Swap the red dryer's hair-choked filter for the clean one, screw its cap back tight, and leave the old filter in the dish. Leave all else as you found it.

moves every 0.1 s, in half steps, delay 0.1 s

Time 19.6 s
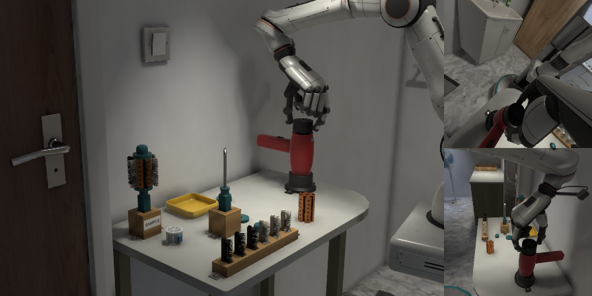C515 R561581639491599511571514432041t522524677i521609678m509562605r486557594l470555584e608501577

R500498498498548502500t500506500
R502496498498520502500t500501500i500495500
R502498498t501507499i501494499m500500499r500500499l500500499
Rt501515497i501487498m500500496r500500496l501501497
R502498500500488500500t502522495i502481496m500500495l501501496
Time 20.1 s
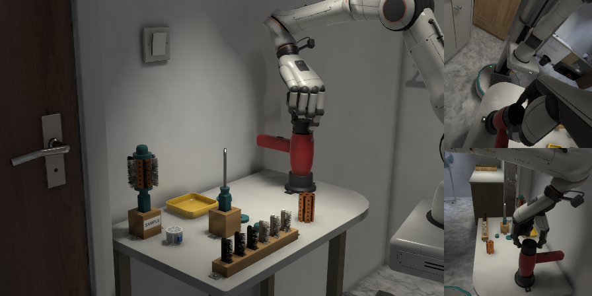C515 R561581639494599512548514414034t521528677i522604678m509562605r486557593l470555584e609501579

R504498499500466500500m500500495r500500496l501501496
R504498499500438502500t502522496i502480496m500500495r500500496l501501496
R504496501500412502500m500500496r500501496
R504496501500394500500m500500496r500501496l500501497
R505496503502390500500i503481496m500500496r500501496l500501497
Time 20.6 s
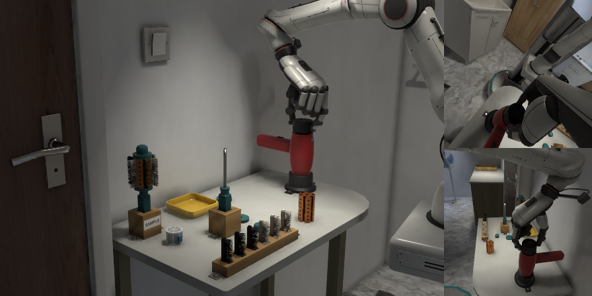C515 R561581639487599506587514452032t522529677i521603678m509562597r486557587l470557578e609498572

R503496504502390500500
R501496504502390500500m500500496r500501496l500501497
R501496504502388500500
R500496502502388502500t500522495m500501497l500501497
R498496502502390502500m500502498r499502498l500501498
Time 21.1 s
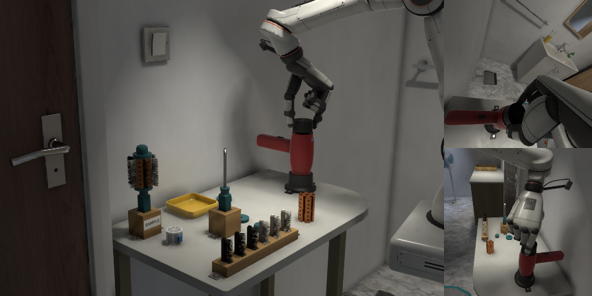C515 R561581640489599491584514553032t522529677i521603678m509562591r486558581l469559574e621490557

R498496500501390504500
R498496500501396504500
R498496500501408504500t500521496m500500499r500502499
R498496498501416504500
R498496498501428506500
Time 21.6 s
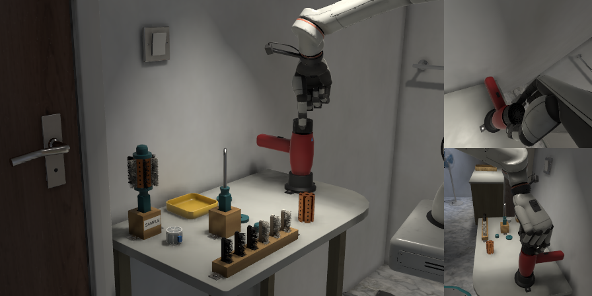C515 R561581640502599486504514599033t522530677i522603678m509564589r486561580l469560572e635486546

R500496498499438506500
R500496498499442504500
R498496498498442502500
R498496498498444502500
R500496498497446505500
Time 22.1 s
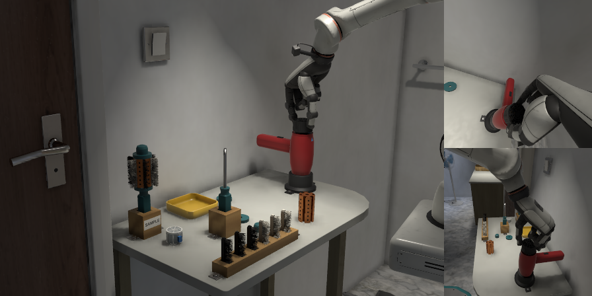C515 R560581640509599489447514583032t522530677i521604678m509564589r486561579l469559572e638486544

R500494498496446503500
R498494498496446503500
R497494496496444503500
R499494496498440500500
R499494496498438500500
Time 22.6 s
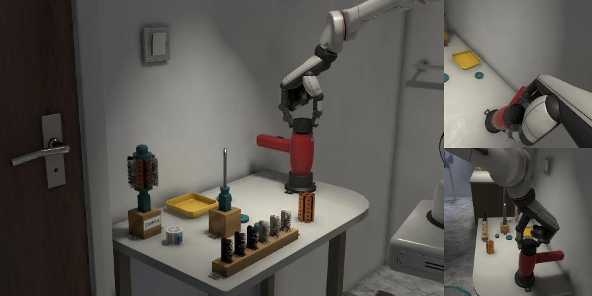C515 R560581640513599495411514544032t521530677i521604678m509564589r486561579l469559572e635487549

R499492496496442501500
R499492496496442501500
R502498498498456500500
R502500500498478498500
R502500500
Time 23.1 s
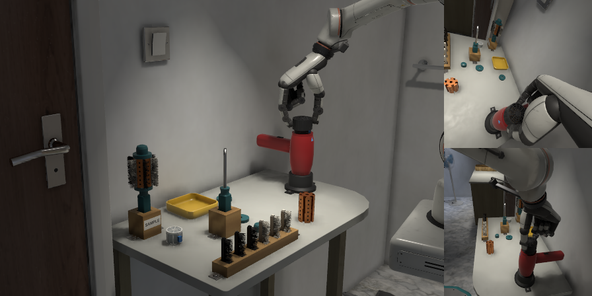C515 R560580639513599501401513497032t521530677i522604678m509564589r486561579l469559572e632488557

hold
hold
R502496500
R502488500
R502478498
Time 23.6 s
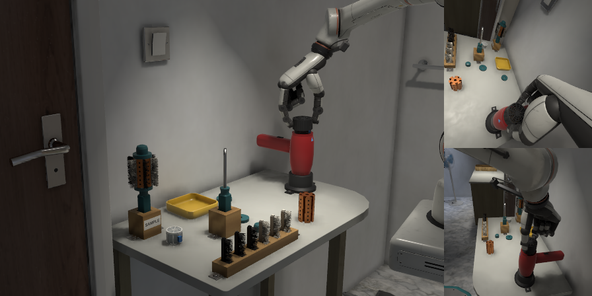C515 R560579639514599500401514496032t521530677i522604678m509564589r486561579l469559572e631488558

R499470496
R496464487
R491464471500502500500
R480476444500504502500
R470496420500506502500
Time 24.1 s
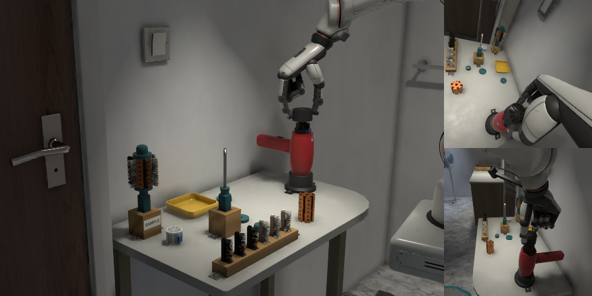C515 R558571635514599500401514498032t521530677i522604678m509564589r486561579l469559572e634487552

R467528412500506502500t503520496i502480496
R470558420500506502500
R476584433
R483596448500504502500
R489608461
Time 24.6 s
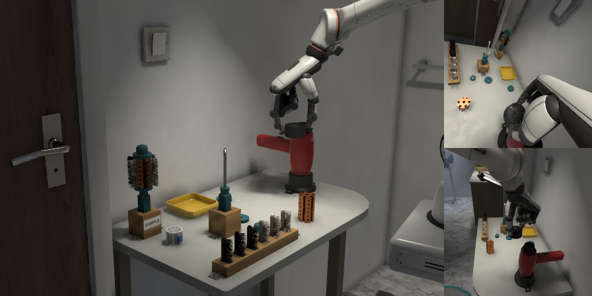C515 R551585614513599500401513502032t522530677i521603678m509564589r486561579l469559572e638486544

R493612471498502502500
R495614483498502502500
R498612490
R501598494502502502500
R503574495
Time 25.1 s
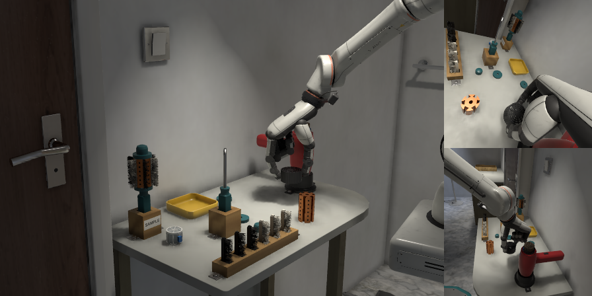C515 R548615608513599498401513504032t522530677i521603678m509564589r486561579l469559572e629488553

R504546499
R502522502t500520496
R500508502500500502500
hold
R502498500
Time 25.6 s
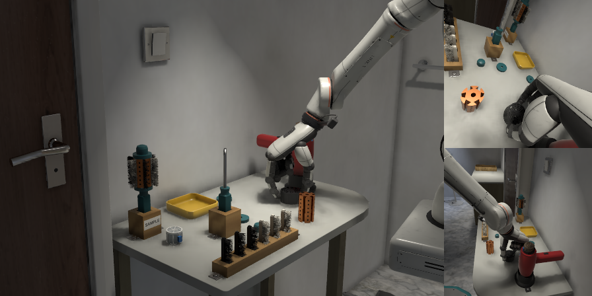C515 R548625608512599499401512505032t522530677i521603678m509564589r486561579l469559572e626489556

hold
R502500500
R500504500
R500508500
R502508500
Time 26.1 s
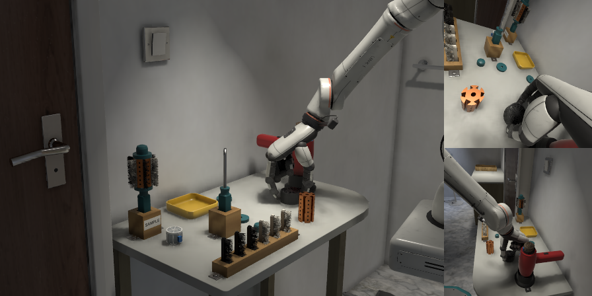C515 R548625608512599499401512505032t522530677i521603678m509564589r486561579l469559572e626489556

R502508500
R502510500
R502510498
R502498500
hold
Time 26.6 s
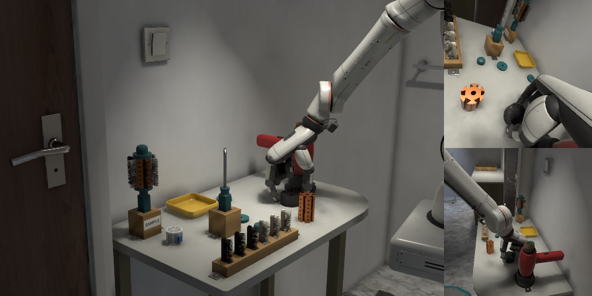C515 R548627608512599499401512505032t522530677i521603678m509564589r486561579l469559572e625489557

hold
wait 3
R500500498t500512498i501488498
R502502498t500502500i500498500
Rt500499500i500501500
R502500500t500499500i500501500
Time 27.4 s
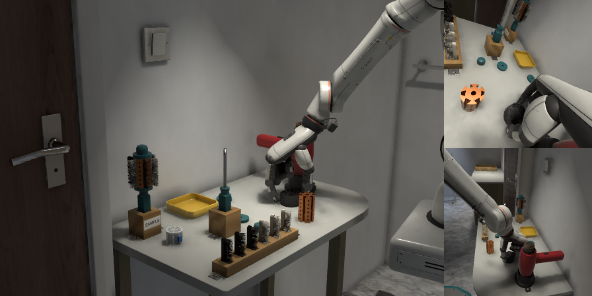C515 R548627608512599499401512505035t521528677i521605678m509564589r486561579l469559572e625489557

R500494500t500498500i500502500
R500486500t500498500i500502500
R502468500t500492500i500508500m500499505r500498503l501498503
R502450502m500499508r500499505l500498505
R503420506i500505500m500499508r500497510l501497509
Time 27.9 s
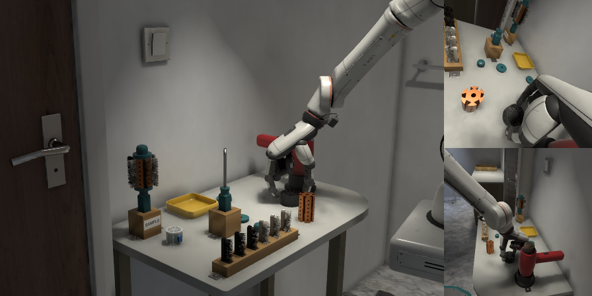C515 R549620608512599499401512505044t521522677i521612678m509563593r486560582l469558574e629488553

R506394509498504500500t500505500i501496500m500499512r500497512l501498510
R511380518492514501500r500498509
R519384527484526503500i500495500
R527388542479538508500t500503499
R537396552475548510500t500509498i500493499m500500498r500500498l500500498
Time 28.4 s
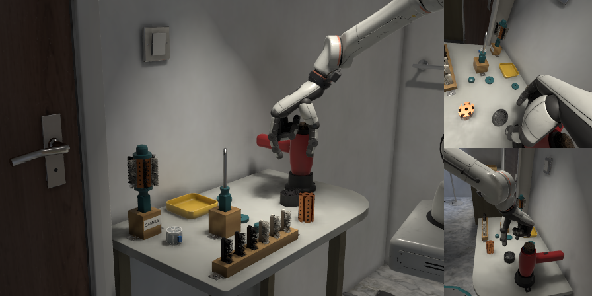C515 R552590613507599488403509522037t521527677i521608678m509562605r486557594l470556584e639486542

R547408563472556515500t500502500i500498500m500500501r499500500l501500500
R554424570469562519500t500498500r500500501l500500501
R559448571471566523500t500495501i500502501r500500501
R558464569476568526500
R555478564481568530500
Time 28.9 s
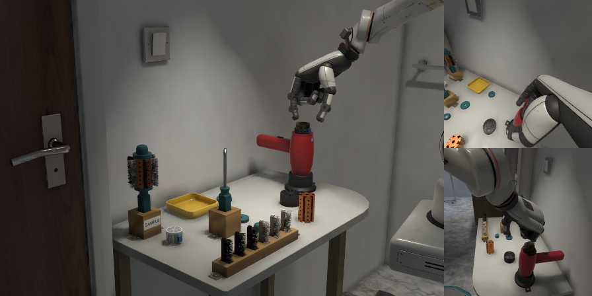C515 R564571630473591468430504571036t522527677i521606678m509561606r486557594l469556585e642486538

R550492554483568531500l501500500
R540504542489566530500
R528512532493560528500
R515512518497542519500
R505510505500522510500
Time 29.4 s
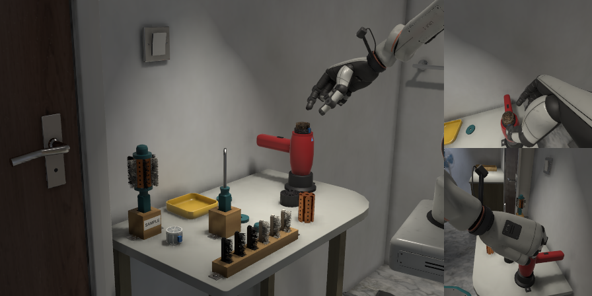C515 R571571642436575483475501597036t522527677i522606678m509561606r486557594l470556585e643487528

R500506500
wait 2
R500500500
hold
R498500500
hold
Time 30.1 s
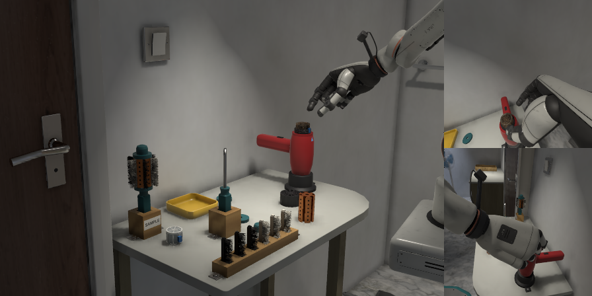C515 R571572642434574486479500598036t522527677i522606678m509561606r486557594l470556585e644487527

hold
R500500500
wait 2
R491506497
R483516495t500503500i500496500
R475528494i500497500m500500499
R468532493t500508499i500492499m500500497r500500498l500500498
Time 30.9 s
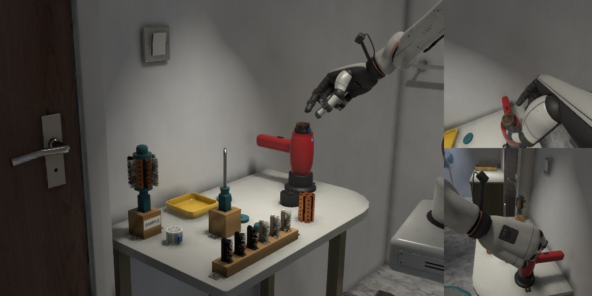C515 R568574641435574486479500598034t522528677i522604678m509561606r486557594l470556585e644487529

R468532493t500501500i500498500m500501500r499500500l500499500
R474528492t500505499i500494499m500500499r500500499l500500499
R485520494t499500500i500499500m500500502r500500501l500500501
R491510497t500503500i500495500
Rt500502500
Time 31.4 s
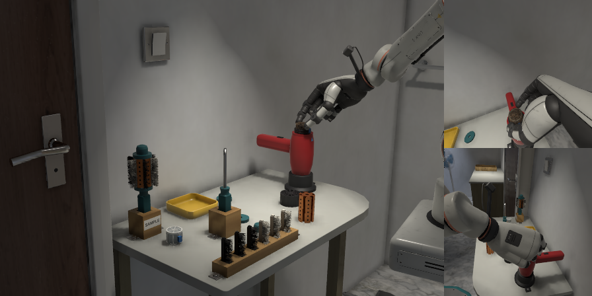C515 R562582640435574485479500598026t521533676i522599678m509561605r486557593l469556584e643486533

Rt500503500i499496500
Rt500503500i500495500
Rt500503501i500495500
Rt500503501i500498500
Rt500504500i500500499
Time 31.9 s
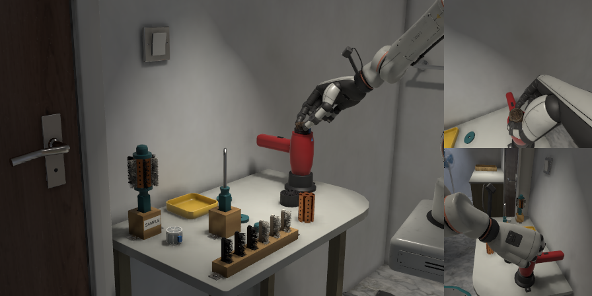C515 R561582640434574486479500598020t522537677i522594679m509561605r486557594l469556585e643486533

Rt500503499i500495499
Rt500508498i501488498m500500497r500500497l501500497
Rt501514496i502482496m500499495r500500496l501501496
R500494500t501516496i502482495r500500496
R500488500t501516496i502482495m500500495r500500496l501501496
R500476500m500500495r500500496
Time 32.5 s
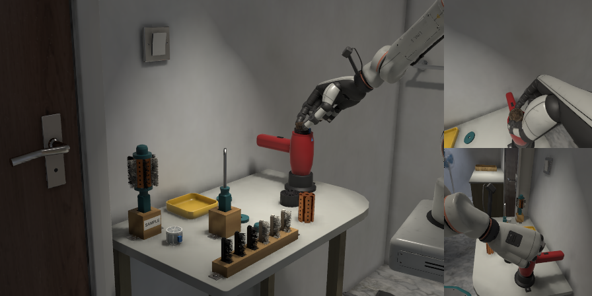C515 R561581640435574486479500598017t521538676i521593678m509561601r486557590l470556581e643486533

R500466498r500501496l501501497
R495460495504500501500m500500496r500501496l500501497
R486458490505500503500t503517496m500500496r500501496l500501497
R466470477492510512500
R442486467479522520500m500500496r500501496l500501497
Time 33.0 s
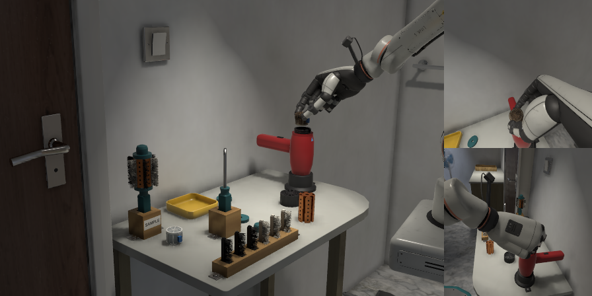C515 R559572638433573488480498598017t521538676i521592678m510561594r486558584l470558576e646487527

R419504455473524521500
R408516451478518516500m500501497r499502498l500501497
R404526447492504503500
R404530449507492491500m500502499r499502499
R404534449514484485500
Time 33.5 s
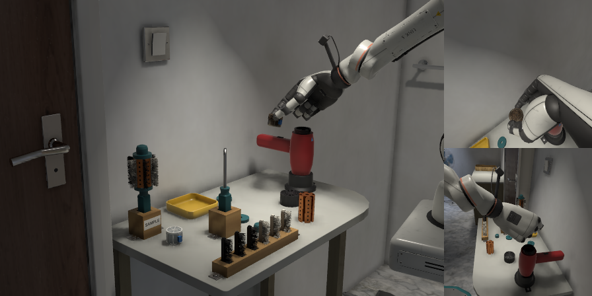C515 R535575625424563486492512599018t522538676i521592678m510562590r486560580l469559572e648487533

R404538449519480483500
R404540449521480482500
R406540451521480482500
R408544451522482484500
R408546451522484486500
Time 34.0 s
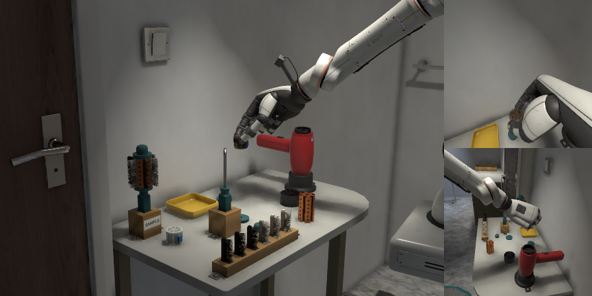C515 R510587612438577487476497597018t522538676i521592678m510563590r486560580l469559572e633486545

R412552450519490491500
R417558453510500496500
R424568456495516509500
R434574460485530517500
R452576470483534517500
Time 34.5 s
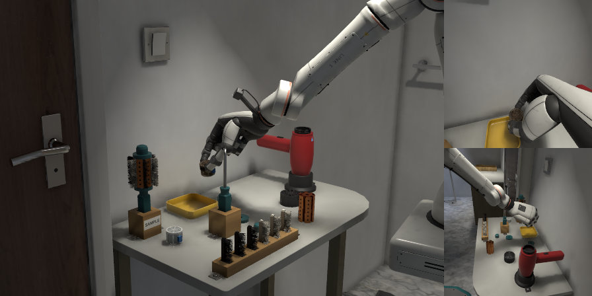C515 R487605599440580494479492597018t522538676i521592678m510563590r486560580l469559572e608493549

R473568482484530515500
R488548492
R498524498496506503500
hold
hold
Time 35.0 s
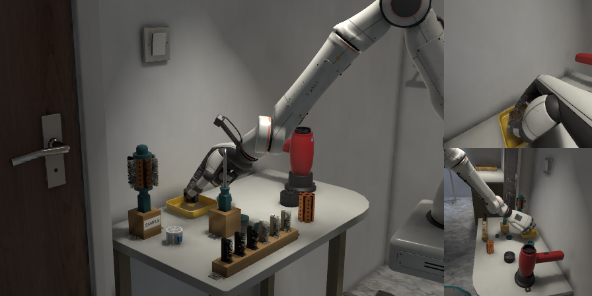C515 R481617595433574498497500600018t522538676i521592678m510563590r486560580l469559572e597498549

hold
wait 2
R504498501
R506496501
hold
hold
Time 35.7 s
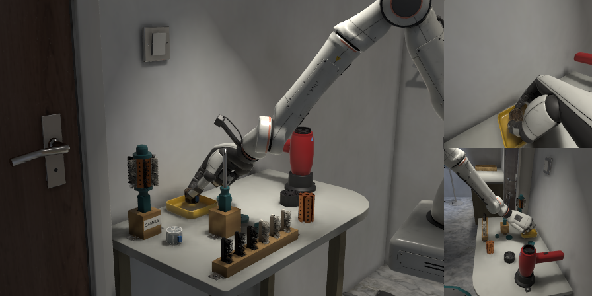C515 R481617595433574498497500600018t522538676i521592678m510563590r486560580l469559572e598498550

hold
R502500500t500517496m499501499r500501499
R502504500
R502508500
R502508500
R502508500
R502508500
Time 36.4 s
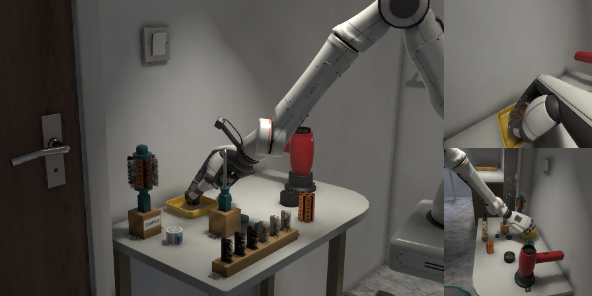C515 R481619595433574498497500600019t521538676i521592678m509564589r486561579l469559572e596499550

R502508502
R502508502
R502508500
R502508500
R502508500
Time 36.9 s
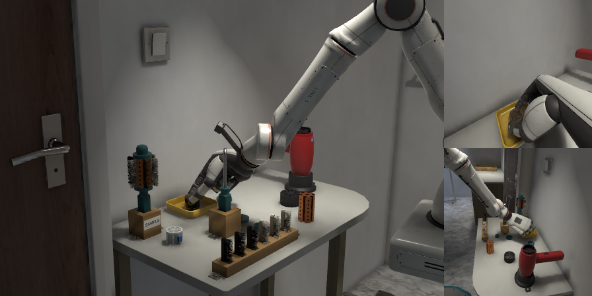C515 R481622595433574498497500600019t521538676i521592678m509564589r486561579l469559572e594500550

R504508501
R504498499
hold
R502498500
hold
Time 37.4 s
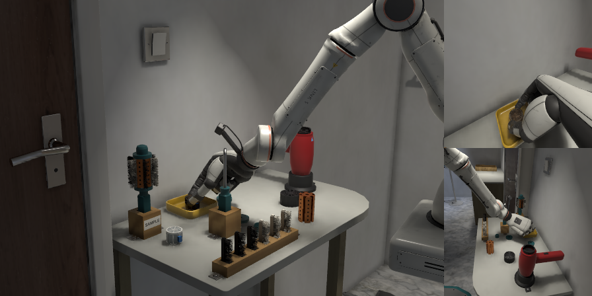C515 R481622595433574498497500600019t521538676i521592678m509564589r486561579l469559572e594500550

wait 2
Rt501510498i502490498
R502500502t500502500i500498500
Rt500499500i500501500
Rt500498500i500501500
R502494500t500498500i500502500
R502484500t500498500i500502500
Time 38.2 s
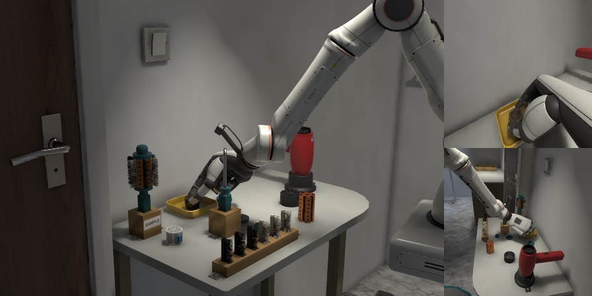C515 R481623595433574498497500600022t521536677i521594678m509564589r486561579l469559572e594500550

R502466500t500493500i500508500m500498504r500498503l501498503
R500448500t500490500i500511500m500499506r500499505l500498504
R493422497t500493500m500499508r500495507l501497509
R487398494m500500509r500498508l500499506
R480390489500500498500m500500509r500500506
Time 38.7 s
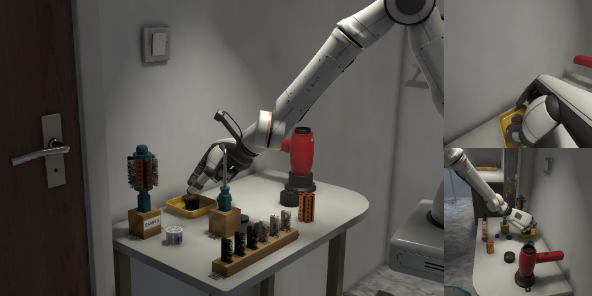C515 R480609595433574498497500600036t521527677i521606679m509563596r486557586l469556578e604494548

R473390482500502498500m500499508r500501505l501500502
R467392473500506498500r500500503l501500502
R465394463502508498500r500500503l501500502
R465404449502510498500r500500502l500500503
R469414434500514498500
